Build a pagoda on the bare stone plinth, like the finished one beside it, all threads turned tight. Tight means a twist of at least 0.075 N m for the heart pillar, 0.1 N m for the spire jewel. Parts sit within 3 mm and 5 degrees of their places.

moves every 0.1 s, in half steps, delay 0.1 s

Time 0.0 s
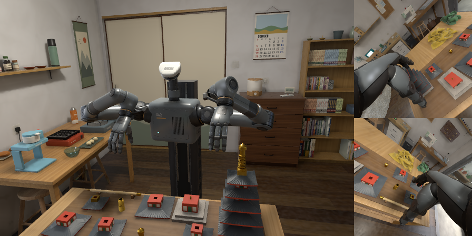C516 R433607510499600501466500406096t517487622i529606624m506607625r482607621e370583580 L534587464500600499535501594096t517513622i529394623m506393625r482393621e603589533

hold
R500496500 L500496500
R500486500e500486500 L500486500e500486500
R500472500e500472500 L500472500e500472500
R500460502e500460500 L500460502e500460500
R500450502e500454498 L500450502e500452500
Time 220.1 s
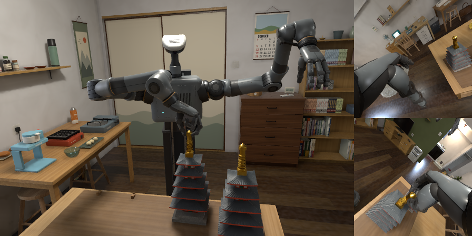C516 R507579467500600501600500491016t516532622i525565624m506564623r487542557e410540515 L619534474500600499502501600096t517513622i529394623m506393625r482393621e622546565

R502498504500590500500
R502498504500592500500e497452518
R502498502500594500500e514450510
R502498502500600500500
R502498502500608502500e556460488
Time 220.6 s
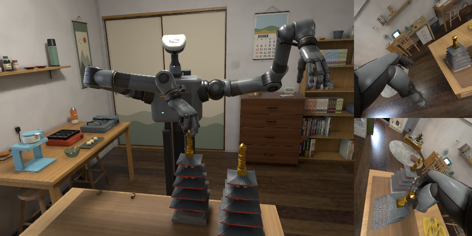C516 R507579468501600501566500425016t516532622i525565624m506564623r487542557e407527521 L619534474500600499502501600096t517513622i529394623m506393625r482393621e622546565

R502500500500612502500
R502498498500616502500e593468479
R500498498500618502500
R498498498500618502500e611484484
R498500498502616504500e612486494
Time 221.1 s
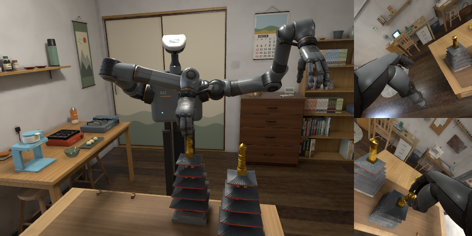C516 R508579468502600501459501409016t516532622i525565624m506564623r487542557e427519516 L619534474500600499502501600096t517513622i529394623m506393625r482393621e622546565

R496500500502612504500t505526490i499486495m500488495r500501500e620466514
R496500500502592502500t502511497i500495498m500495498e603456530
R496498500500564502500t501500500i500501500m500501500r500499500e575466529
R496498502500532500500t501499500i500502500m500501500r500499500e541480519
R496500500500504500500t502499500i500502501m500501500
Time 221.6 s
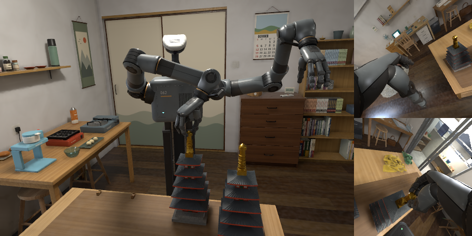C516 R508578468501600501406501467020t514529623i525566624m506565624r487542557e453511519 L619534474500600499502501600096t517513622i529394623m506393625r482393621e622546565

R496500500500478500500t501499499i500502500m500502500e490486508
R498500500500458500500t501496499i500505500m500505500r500500501
R498500500500432500500t502494500r500499505
R500498502500410500500t502494501i500502500m500504501r500498506
R498498504500400498500t501497501i500501500r500499506
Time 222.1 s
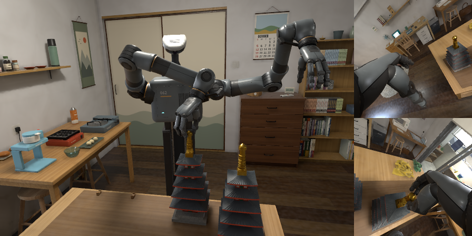C516 R508579467500600501425501434031t516523622i526571624m506570624r487541560e448507522 L619534474500600499502501600096t517513622i529394623m506393625r482393621e622546565

R498500502500400498500r500500505
R500500502500400498500t500501500
R500500502500400498500e404520509
R500500502500398498500r500500501
R498500500500400498500e424530511
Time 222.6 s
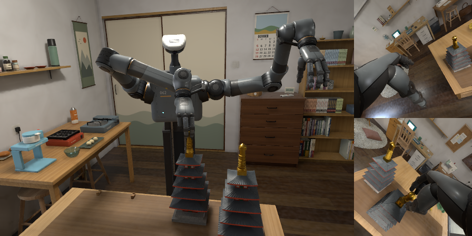C516 R507578468500600501509501400033t517522623i526572624m506571624r487540566e423509523 L619534474500600499502501600096t517513622i529394623m506393625r482393621e622546565

R496500500498404498500
R498498498498410498500t500499500i500501500
R498498498500420498500t500505500i500495500m500494500
R500500498502430498500t500511500i499490500m500490500
R500500498500450498500t500505499i500498500m500498499
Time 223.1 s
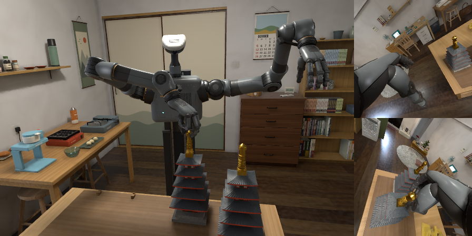C516 R507578468500600500580500440028t517524623i526569624m506568625r487540567e409517524 L619534474500600499502501600096t517513622i529394623m506393625r482393621e622546565

R500500500500472500500t501513496i500496498m500495497r500500498e500512494
Rt502523491i499490496m500490495r500500497
Rt503524490i499488496m500488495r500500497
Rt503526490i499485496m500486495r500500497
Rt503526490m500485494r500500497
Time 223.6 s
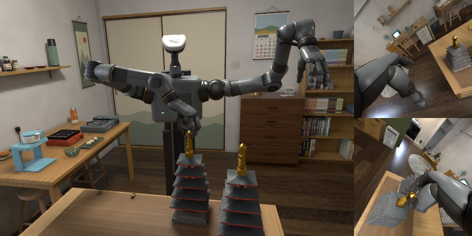C516 R507579468501600501589500455017t517532621i525566623m506565623r487540563e408521523 L619534474500600499502501600096t517513622i529394623m506393625r482393621e622546565

Rt503527489i499484495m500484494r500500497
Rt503529488i499484495r500500497
Rm500484493
Rt504530487i499483495m500483493r500501498
Rt504531486i499483494r500501498
hold
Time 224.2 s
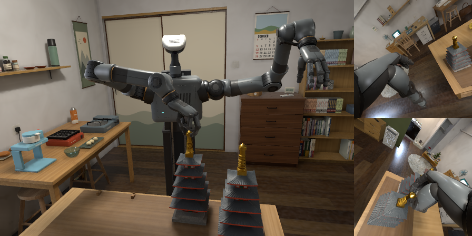C516 R507578468501600501589500455016t517532622i525565624m506564624r487541558e408521523 L619534474500600499502501600096t517513622i529394623m506393625r482393621e622546565

hold
R500500502500516500500m500483492r500501499
R502502500500542500500
R502502500500558502500
R500502500500562502500
R500502500500562500500
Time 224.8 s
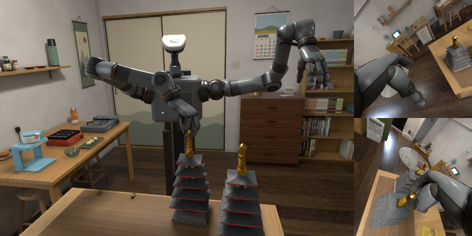C516 R507578468500600501575500434016t514532622i525564624m506565624r487542557e409517525 L619534475500600499502501600096t517513622i529394623m506393625r482393621e622546565

R500502498500564500500e528474501
R498502498500548500500
R498502500500522500500
Rt510531486i499485495r500501500
R496502498
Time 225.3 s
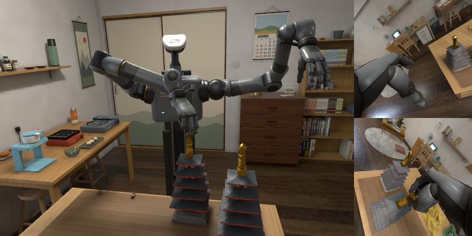C516 R508578468500600500540500408016t513532622i525563624m506565624r487542557e415512525 L619534475500600499502501600096t517513622i529394623m506393625r482393621e622546565

hold
R498502498500512500500
R498502498500526500500
R498502498502536500500t509530487
R498502498502538500500
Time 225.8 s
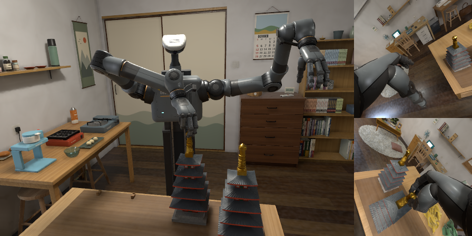C516 R508578468500600500535500406016t514532622i525564624m506565624r486543557e416511525 L619534475500600499502501600096t517513622i529394623m506393625r482393621e622546565

R498502500500528500500e524486501
R498502500500514500500
hold
hold
R498502500500516500500
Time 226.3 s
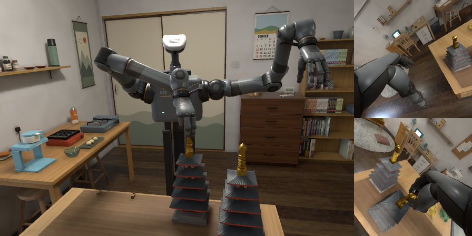C516 R508578468501600500512500401016t515532622i525564624m506565624r486543557e421509524 L619534475500600499502501600096t517513622i529394623m506393625r482393621e622546565

R498502500500532500500t510530487i499485495m500484493
R498502500500538502500
R498502500500536502500
R498502500500522500500
hold
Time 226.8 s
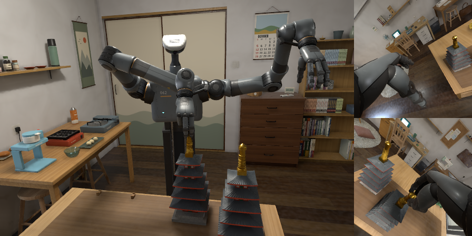C516 R508578468500600500488500401016t517532622i525564624m506564624r486543557e427507523 L619534474500600499502501600096t517513622i529394623m506393625r482393621e622546565

hold
hold
R498502500502516500500
R498502500502532500500
R498502500500538502500e540492499
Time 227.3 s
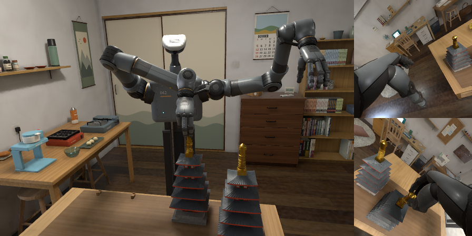C516 R508578468501600500484500401016t517532622i525564624m506564624r486543557e428507523 L619534474500600499502501600096t517513622i529394623m506393625r482393621e622546565

R498502500500536502500t508529487
R498502500500524500500
hold
hold
hold
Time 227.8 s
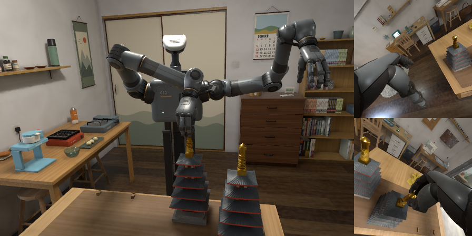C516 R508578468500600500458500409016t517532622i525564624m506564624r486543557e435506523 L619534474500600499502501600096t517513622i529394623m506393625r482393621e622546565

R498502500502516500500
R498502500502532500500
R498502500500538500500
R498502500500536500500
R496502500500524500500
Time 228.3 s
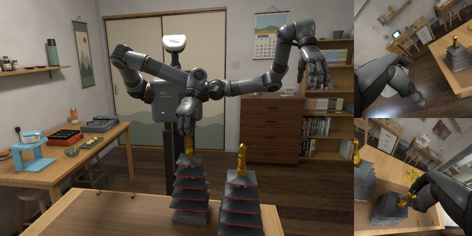C516 R508578468501600500443500418016t517532622i525564624m506564624r486543557e440507522 L619534474500600499502501600096t517513622i529394623m506393625r482393621e622546565

hold
Rt509529488m500486494
hold
R496502500502504500500
R496502500502516500500e520498501
R498502500500530500500
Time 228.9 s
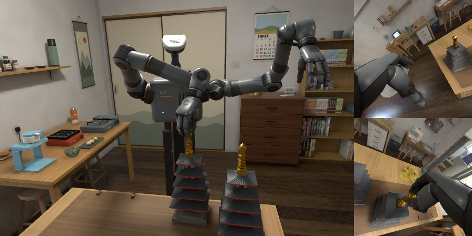C516 R508578468501600500435500424016t516531622i525564624m506564624r486543557e443507522 L619534474500600499502501600096t517513622i529394623m506393625r482393621e622546565

R498502500500538500500
R498502500502536500500
R496502500502524500500
hold
hold
